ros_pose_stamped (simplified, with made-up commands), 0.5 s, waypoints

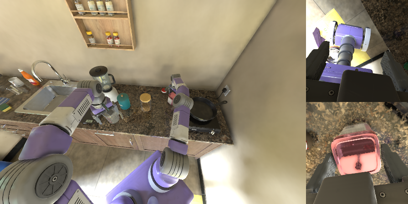R 444 -643 119, 0 -11 -99, -100 2 0, 82. L 428 -38 360, 0 0 -100, 0 -100 0, 94. Camera 29 -48 875, 49 -39 -78, -63 -78 0
right_pose: {position: {x: 0.4436, y: -0.6433, z: 0.1191}, orientation: {x: 0.700, y: -0.712, z: 0.038, w: 0.036}}
right_gripper: {position: 0.0817}
left_pose: {position: {x: 0.4278, y: -0.0383, z: 0.3598}, orientation: {x: -1.000, y: 0.000, z: 0.000, w: 0.000}}
left_gripper: {position: 0.0940}

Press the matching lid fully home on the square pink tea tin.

right_pose: {position: {x: 0.4437, y: -0.6439, z: 0.1290}, orientation: {x: 0.700, y: -0.712, z: 0.039, w: 0.038}}
right_gripper: {position: 0.0918}
left_pose: {position: {x: 0.4278, y: -0.0382, z: 0.3598}, orientation: {x: -1.000, y: 0.000, z: 0.000, w: 0.000}}
